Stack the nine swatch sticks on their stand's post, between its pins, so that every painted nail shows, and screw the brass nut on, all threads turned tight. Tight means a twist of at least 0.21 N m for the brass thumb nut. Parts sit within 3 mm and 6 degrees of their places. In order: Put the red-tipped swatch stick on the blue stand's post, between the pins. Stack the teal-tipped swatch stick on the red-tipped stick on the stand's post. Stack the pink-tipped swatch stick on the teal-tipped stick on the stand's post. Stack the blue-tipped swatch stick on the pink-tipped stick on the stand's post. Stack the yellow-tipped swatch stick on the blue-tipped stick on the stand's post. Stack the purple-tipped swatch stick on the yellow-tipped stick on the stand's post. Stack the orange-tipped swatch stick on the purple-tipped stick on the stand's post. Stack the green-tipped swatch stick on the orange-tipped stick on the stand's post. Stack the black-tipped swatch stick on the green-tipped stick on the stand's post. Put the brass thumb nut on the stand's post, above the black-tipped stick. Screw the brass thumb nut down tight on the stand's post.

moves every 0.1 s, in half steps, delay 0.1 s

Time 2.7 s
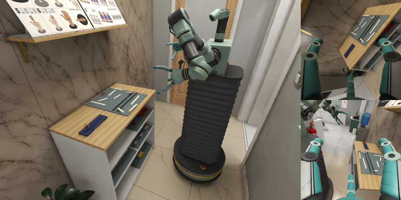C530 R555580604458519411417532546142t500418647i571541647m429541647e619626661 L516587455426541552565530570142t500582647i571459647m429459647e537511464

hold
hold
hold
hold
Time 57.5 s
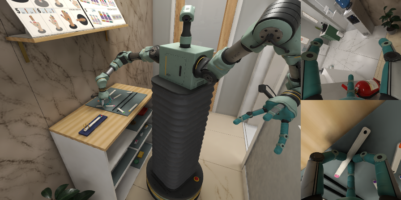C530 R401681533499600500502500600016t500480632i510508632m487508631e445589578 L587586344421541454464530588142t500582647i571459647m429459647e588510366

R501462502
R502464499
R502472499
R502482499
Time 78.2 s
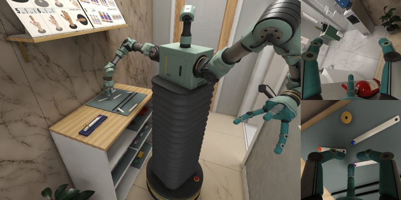C530 R403672577488599507599512504031t500476633i520512633m480512633e457564593 L587586344421541454464530588142t500582647i571459647m429459647e588510366

R508518586485562482500
R506520547489536487500
R504518522
R505512507499506496500
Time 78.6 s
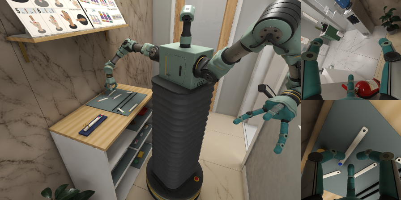C530 R404676591499600500595500468031t500476633i520512633m480512633e456569592 L587586344421541454464530588142t500582647i571459647m429459647e588510366

R503506503
R504502499
hold
hold
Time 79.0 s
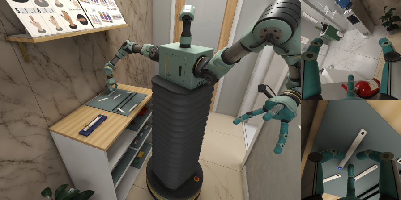C530 R404677592500600500594500467031t500476633i520512633m480512633e455570591 L587586344421541454464530588142t500582647i571459647m429459647e588510366

hold
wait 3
R503496497
hold
hold
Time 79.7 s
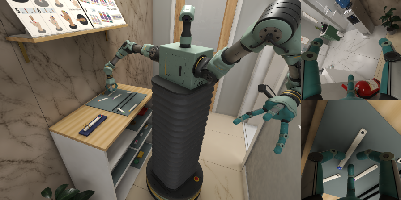C530 R404677591500600500594500467031t500476633i520512633m480512633e455570591 L587586344421541454464530588142t500582647i571459647m429459647e588510366

hold
R502506499
R502518499
R502526499
R503526501
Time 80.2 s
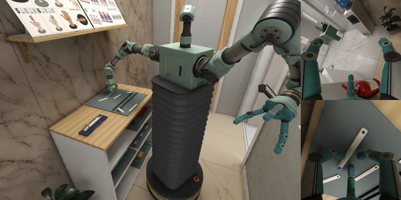C530 R404679591500600500594500467031t500476633i520512633m480512633e455572591 L587586344421541454464530588142t500582647i571459647m429459647e588510366

R503520501
R503512501
R502504499
hold
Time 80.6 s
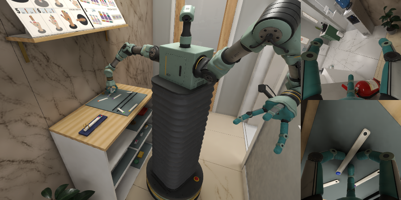C530 R404683591500600500594500467031t500477633i520512633m480512633e454574590 L587586344421541454464530588142t500582647i571459647m429459647e588510366

hold
Rt500505500i496498500m503498500
Rt500506500m504497500
Ri496498500
Rt500504500i496497500m504497500
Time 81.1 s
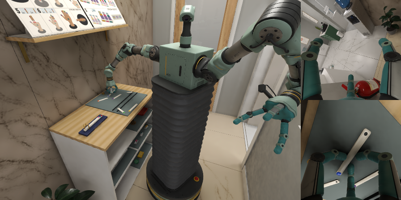C530 R404683591500600500594500467023t500481633i517510633m483510633e454574590 L587586344421541454464530588142t500582647i571459647m429459647e588510366

Rt500498500i496497500m504497500
Ri500499500m505497500
Rm505497499
Rm505497500
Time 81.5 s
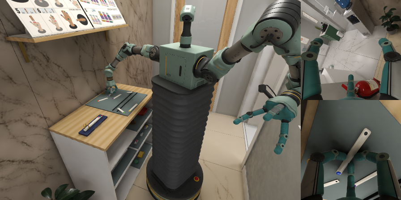C530 R404682591500600500594500467020t500479633i516509633m487508633e454574590 L587586344421541454464530588142t500582647i571459647m429459647e588510366

Rt500503499i497498499m502499499
Rt500505498i494497497m502498497
hold
R503494501i496497498m502497498
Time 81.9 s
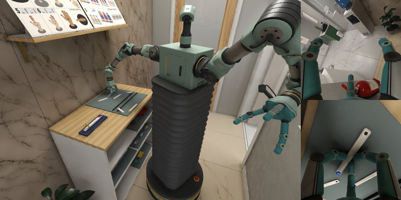C530 R404683591500600500594500467016t500481632i512509632m488508632e454574590 L587586344421541454464530588142t500582647i571459647m429459647e588510366

R503488501
R503476501i499496499m502496499
R503466501i498497498m502497498
R503462501
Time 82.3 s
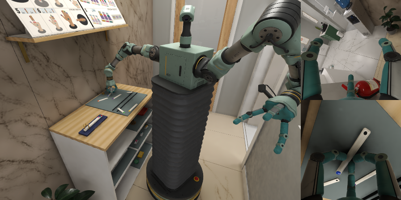C530 R404679591500600500594500467015t500480633i511508631m489508632e455572591 L587586344421541454464530588142t500582647i571459647m429459647e588510366

R502464499
R502472499
R502480499
hold
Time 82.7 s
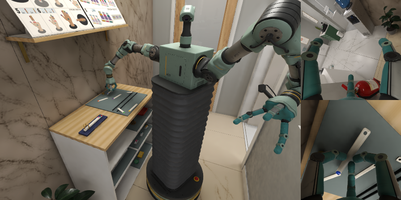C530 R404675591500600501594500467014t500480633i510508631m490508631e456568592 L587586344421541454464530588142t500582647i571459647m429459647e588510366

hold
hold
R502492495501494504500
R502486482505486507500
R500480453508468512500
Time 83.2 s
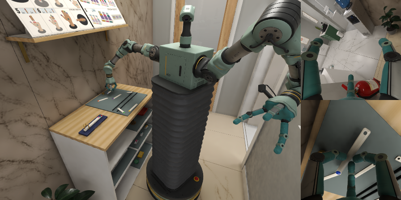C530 R404674590499600501595502470014t500480633i510508631m490508631e456567592 L587586344421541454464530588142t500582647i571459647m429459647e588510366

R498478422512446517500
R495476387516422520500
R492472360518402521500
R491472344522392520500
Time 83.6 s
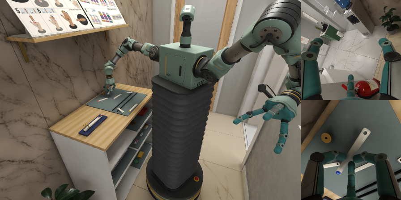C530 R402671574487599507599512510014t500480633i510508631m490508631e456564592 L587586344421541454464530588142t500582647i571459647m429459647e588510366

R489472338521388518500
R487474339522386515500
R485476340520386510500
R485480340519386506500
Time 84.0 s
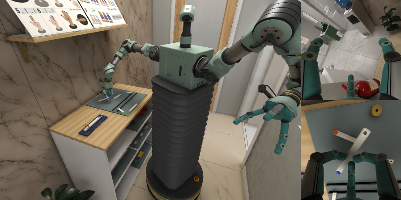C530 R400666546473596506569515571014t500480633i510508630m490508631e453572589 L587586344421541454464530588142t500582647i571459647m429459647e588510366

R485482340517388500500e457586445
R485484340518388498500e449582429
R484486338517386494500
R484490338517384489500
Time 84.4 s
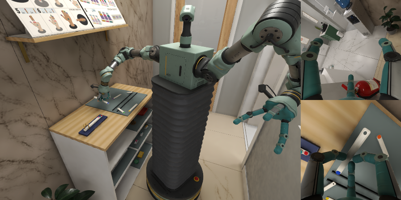C530 R397664521472596499518507598014t500480633i510507630m490508631e445586578 L587586344421541454464530588142t500582647i571459647m429459647e588510366

R484492338515384484500
R484494338514384480500
R483494340513384476500
R486496348511388473500
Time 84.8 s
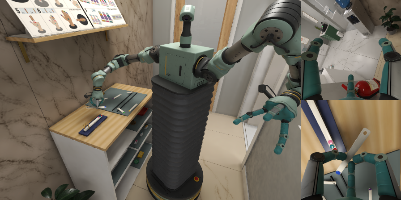C530 R395664493486599493452500588014t500480633i510507630m490508631e433595556 L587586344421541454464530588142t500582647i571459647m429459647e588510366

R486496361510398473500
R490496389506420476500
R491498422504442482500
R496502459503466486500
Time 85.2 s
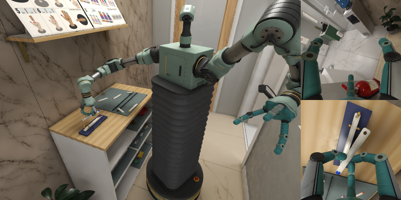C530 R392664469507600496411508545014t500480633i510507630m490507631e426594530 L587587343421541454464530588142t500582647i571459647m429459647e588510366

R498504484
R501506497
hold
hold
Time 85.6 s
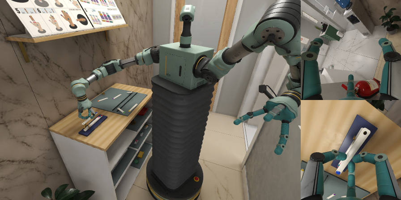C530 R392665466511599498408511539014t500480633i510507630m490507631e426594525 L588587344421541454464530588142t500582647i571459647m429459647e588510366

R501500502
hold
hold
hold
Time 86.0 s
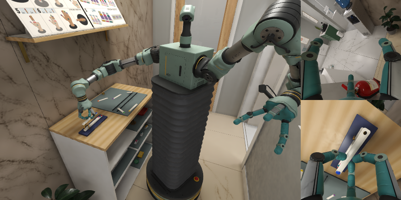C530 R392665466511599498408511539014t500480633i510507630m490507631e426594525 L588587343421541454464530588142t500582647i571459647m429459647e588510366

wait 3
R501498504
hold
hold
R501500504
R500504506498498501500
R499508504
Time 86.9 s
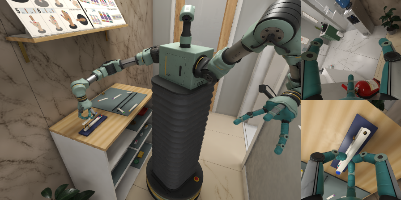C530 R392666467510599498408511539014t500480633i510507630m490507631e426594525 L588586344421541454464530588142t500582647i571459647m429459647e588510366

R499508504
R501508502
R503506501
R503504501
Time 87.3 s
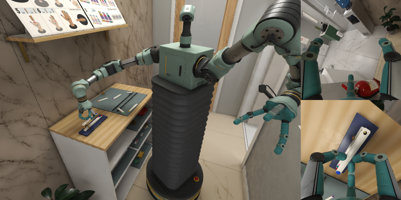C530 R392667467510599497408511538014t500480633i510507630m490508631e426595525 L588586344421541454464530588142t500582647i571459647m429459647e588510366

hold
hold
hold
R503500501504502499500
R503504501506504498500
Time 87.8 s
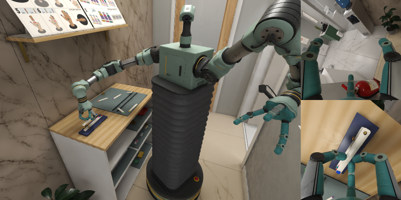C530 R392668467510599497408511538014t500480633i510507630m490507631e427595525 L588586344421541454464530588142t500582647i571459647m429459647e588510366

R503516501506504498500
R503526501504502499500
R503534503
R503536503
